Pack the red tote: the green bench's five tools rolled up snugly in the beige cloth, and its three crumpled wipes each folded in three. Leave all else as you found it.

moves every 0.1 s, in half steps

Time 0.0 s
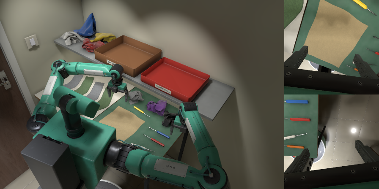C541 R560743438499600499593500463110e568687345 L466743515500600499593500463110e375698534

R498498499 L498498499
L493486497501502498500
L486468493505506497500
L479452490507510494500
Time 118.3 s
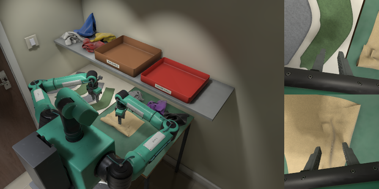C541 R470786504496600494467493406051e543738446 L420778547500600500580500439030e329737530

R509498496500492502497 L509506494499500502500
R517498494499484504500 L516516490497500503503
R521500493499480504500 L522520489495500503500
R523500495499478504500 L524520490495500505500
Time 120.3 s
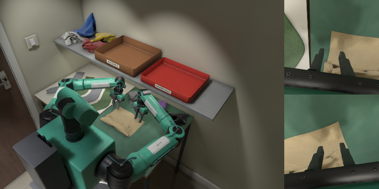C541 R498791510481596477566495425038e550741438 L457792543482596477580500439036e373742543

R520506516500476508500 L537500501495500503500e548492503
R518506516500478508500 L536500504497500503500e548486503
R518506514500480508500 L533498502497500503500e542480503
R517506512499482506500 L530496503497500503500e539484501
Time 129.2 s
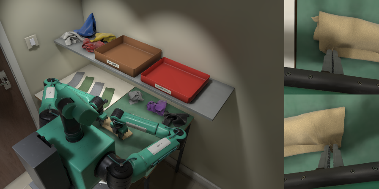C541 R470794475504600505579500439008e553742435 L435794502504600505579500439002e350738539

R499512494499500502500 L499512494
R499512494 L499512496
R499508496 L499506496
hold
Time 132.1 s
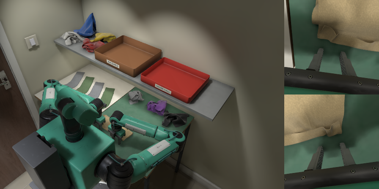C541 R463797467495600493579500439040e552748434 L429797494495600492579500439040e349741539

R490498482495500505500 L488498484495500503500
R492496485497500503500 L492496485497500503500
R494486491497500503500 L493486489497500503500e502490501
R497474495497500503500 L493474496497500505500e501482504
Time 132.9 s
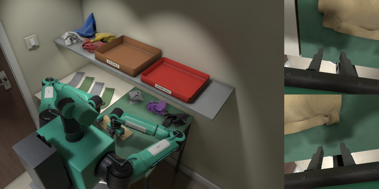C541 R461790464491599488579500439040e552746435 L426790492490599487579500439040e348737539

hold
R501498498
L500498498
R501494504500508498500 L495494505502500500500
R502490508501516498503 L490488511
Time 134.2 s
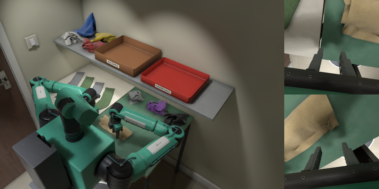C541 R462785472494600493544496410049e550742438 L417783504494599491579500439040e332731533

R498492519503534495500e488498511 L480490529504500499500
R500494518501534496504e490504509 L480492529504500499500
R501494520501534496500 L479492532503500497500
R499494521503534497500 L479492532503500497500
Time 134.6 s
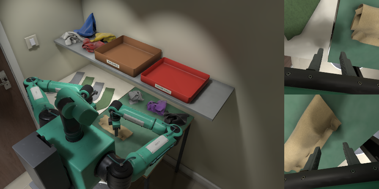C541 R462783477496600495518496402053e548741440 L413782511495600493580500439040e325729528

R497496521503534497500 L479492532505500497500
R497496521501532498503 L481494531
R497496521501532498500 L481494531503500497500
R497496521503532497500 L483494531503500497500
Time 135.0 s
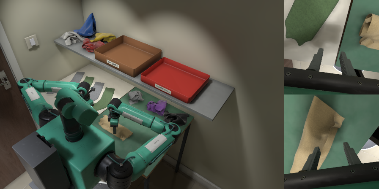C541 R461783483497600497493497400056e546741443 L408781519498600496579500439040e318727523

R494496520503530497500 L482494527504500499500
R494498518501528498503 L484496526504500499500
R496498517501526498500 L484498526503500497500
R496498517501524498500 L485498524503500497500
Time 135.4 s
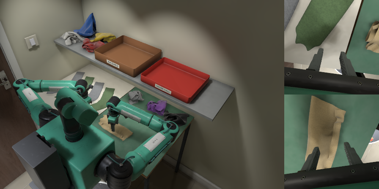C541 R460783487499600499472499404059e543740445 L405780525499600498579500439040e313726519

R495498514501522498500 L487496522504500499500
R496498511502518500500 L490496517504500499500
R499498506502510500500 L494498510
hold
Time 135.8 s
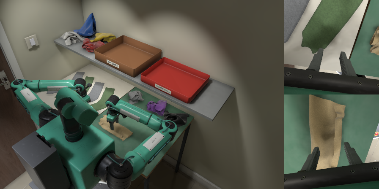C541 R459783490500600500462500408059e541740447 L403780529500600500579500439040e311725517

hold
hold
R502502510500508500503
R503506522500518500500
R503510530500524500500
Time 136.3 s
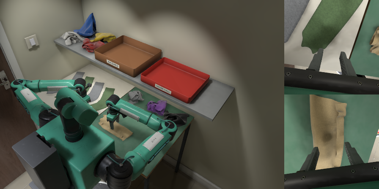C541 R460783492500600500456500410062e540740447 L403780529500600500579500439040e311725517

R503512532500526500500
R505512530502524500500
R504508524502520500500
R501502512500512500500
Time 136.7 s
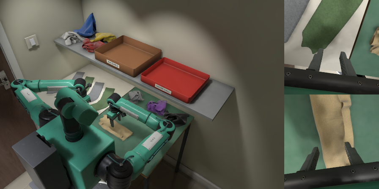C541 R461786499500600500441500420062e538741449 L403780529500600500579500439040e311725517

R500500502
hold
hold
R500506498
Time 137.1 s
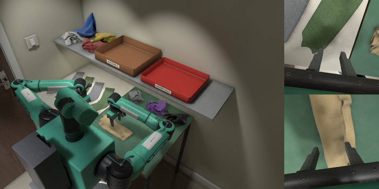C541 R461787500500600500439500421062e538742449 L403780529500600500579500439040e311725517

R500514498
R500522498
R501524498
R501526496
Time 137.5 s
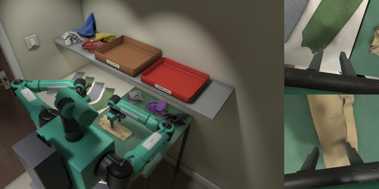C541 R461792500500600499439500421062e538744448 L403780529500600500579500439040e311725517

R499526496
R500522498
R500518498
R501510498
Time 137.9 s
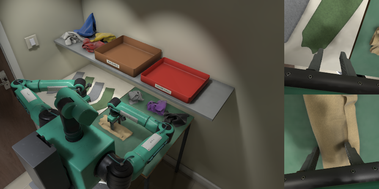C541 R460797500500600499439500420062e538747448 L403780529500600500579500439040e311725517

hold
hold
hold
hold
R500498498502500500497
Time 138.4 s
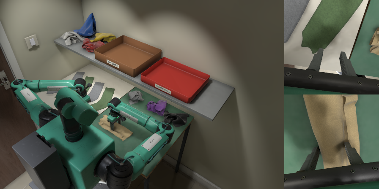C541 R461797500500600500439500420062e538747448 L403780529500600500579500439040e311725517

hold
hold
R501500498500500500497
hold
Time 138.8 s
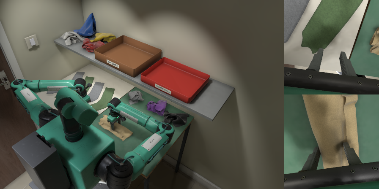C541 R461797500500600500439500420056e538747448 L403780529500600500579500439040e311725517

R501498498500500500497
hold
hold
R500500500500500500497
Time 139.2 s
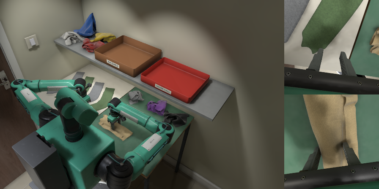C541 R461797500500600500439500420051e538747448 L403780529500600500579500439040e311725517

hold
R501498498500500500497
R501498498
hold
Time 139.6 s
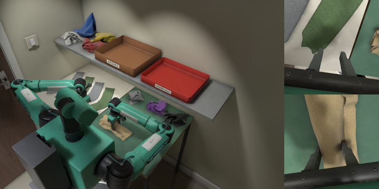C541 R461797500500600499439500420048e538747448 L403780529500600500579500439040e311725517

R500500498502500500497
hold
R501498498500500500497
hold
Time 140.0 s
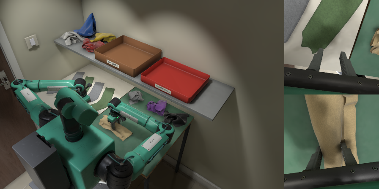C541 R461797500500600500439500420045e538747448 L403780529500600500579500439040e311725517

hold
R500498498
hold
hold
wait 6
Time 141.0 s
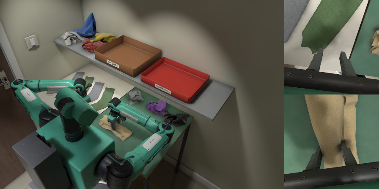C541 R461797500500600500439500420045e538747448 L403780529500600500579500439040e311725517

R499488496
R499476496
R497466497
R497462495
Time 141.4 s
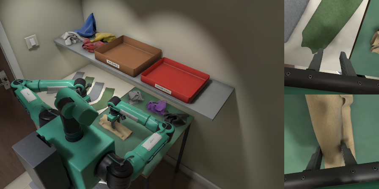C541 R460793500500600500439500420043e538745448 L403780529500600500579500439040e311725517

R498460492500500500497
R500460492
R500458492500500500497
R500458492e505472503
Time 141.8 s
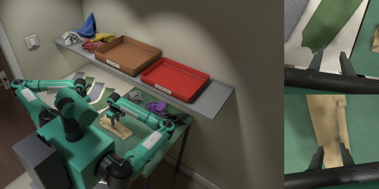C541 R460784499500600500439500421038e538740449 L403780529500600500579500439040e311725517

R500474492500500500497e506478501
hold
R500500498500500500497
R500498498
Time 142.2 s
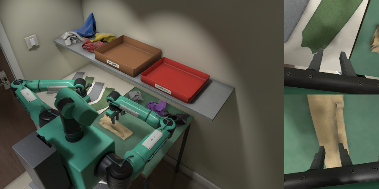C541 R460781498500600500439500421032e539737449 L403780529500600500579500439040e311726517

R501498496500500500497
hold
R501498498500500500497
hold
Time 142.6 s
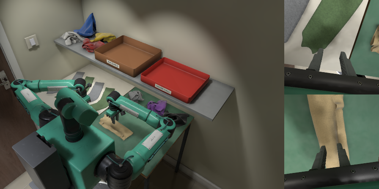C541 R460781498500600500439500421026e539737449 L403780529500600500579500439040e311726517

R500498498500500500497
hold
R500498498500500500497
hold
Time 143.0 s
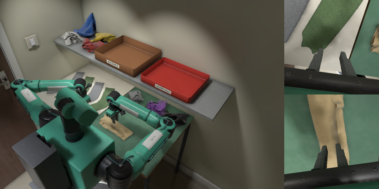C541 R460781498500600499439500421020e539737449 L403780529500600500579500439040e311726517

R500498498502500500497
hold
R501498496500500500497
hold
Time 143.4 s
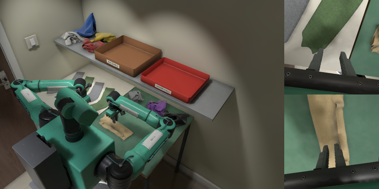C541 R460781498501600500439500421014e539737449 L403780529500600500579500439040e311726517

R501498498500500500497
hold
R500498498500500500497
hold
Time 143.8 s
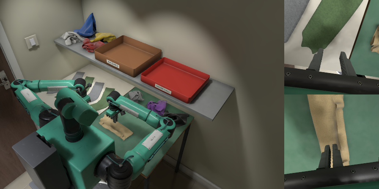C541 R460781498501600500439500421006e539737449 L403780529500600500579500439040e311726517

R500500498500500500497
R502502500500500500512
R502506501
R502510501502500501526
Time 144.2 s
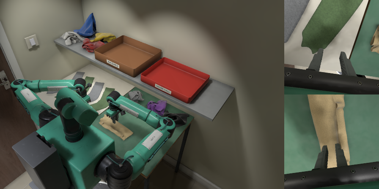C541 R460782498501600499439500421018e539737449 L403780529500600500579500439040e311726517

R503514503
R503516505500500500519
R503518505
R503516505500500500514
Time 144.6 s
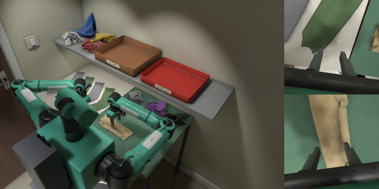C541 R461785500500600500439500420057e539739449 L403780529500600500579500439040e311726517

R503512503
R502508501
hold
hold
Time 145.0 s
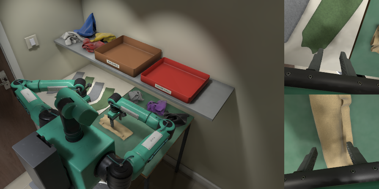C541 R461788501500600500439500421070e538740449 L403780529500600500579500439040e311726517

hold
R502506500500500500496
R502514501500500500494
R502518500
R502520500
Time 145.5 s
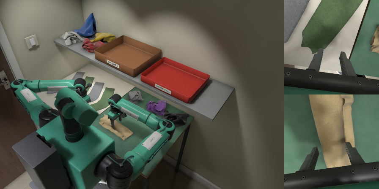C541 R462790501500600499439500420064e538742449 L403780529500600500579500439040e311726517

R501524498
R500524498
R500520498
R500516498
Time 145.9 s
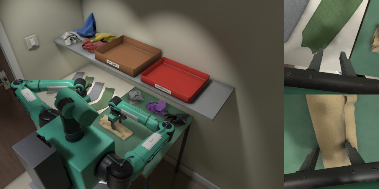C541 R462796501500600499439500420065e538744448 L403780529500600500579500439040e311726517

R501508498
R501502498
hold
hold
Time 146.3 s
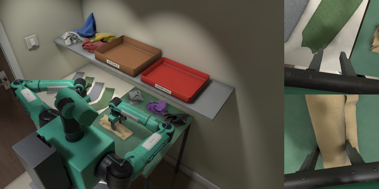C541 R462797501500600500439500420065e538745448 L403780529500600500579500439040e311726517

R500498498502500500496
hold
hold
R501498496
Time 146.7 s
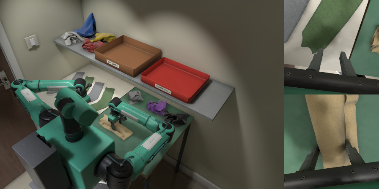C541 R462797501500600500439500420065e538745448 L403780529500600500579500439040e311726517

hold
hold
R500500498500500500494
hold
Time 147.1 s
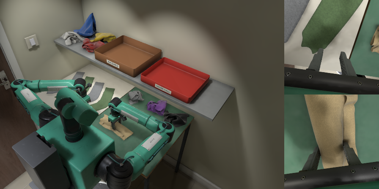C541 R462797501500600500439500420055e538745448 L403780529500600500579500439040e311726517

R499498496500500500494
R499498494
hold
R499498496
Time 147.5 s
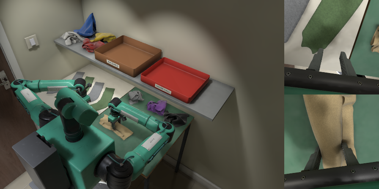C541 R461797501500600500439500421049e538745448 L403780529500600500579500439040e311726517

R499498496500500500497
hold
R499498496500500500490
hold
